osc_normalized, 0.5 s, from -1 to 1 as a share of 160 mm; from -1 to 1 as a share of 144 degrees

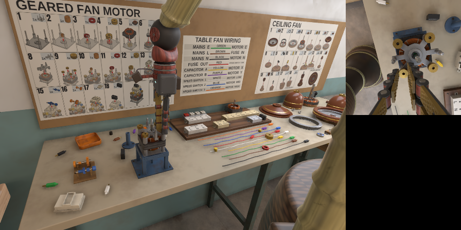R 378 392 171, 0 0 -100, 96 29 0, 18. Camera -174 368 459, 91 -1 -41, 1 -100 4

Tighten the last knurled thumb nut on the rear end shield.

[0.002, -0.003, -0.001, -0.002, 0.001, -0.267, 0.51]
